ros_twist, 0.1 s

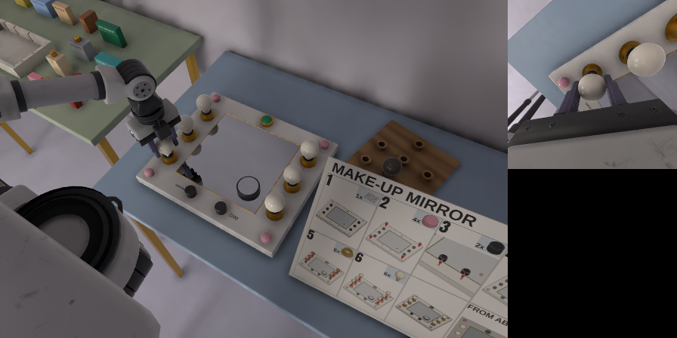R 560 245 84, 1 1 -100, 96 -29 0, 44. Base. Camera 239 -264 787, 44 33 -83, 52 -85 -6

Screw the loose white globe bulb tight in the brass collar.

twist: {linear: {x: 0.000, y: 0.000, z: 0.000}, angular: {x: 0.00, y: 0.00, z: -1.96}}
gripper: {position: 0.041}
cmd_vel: {linear: {x: 0.000, y: 0.000}, angular: {z: 0.00}}
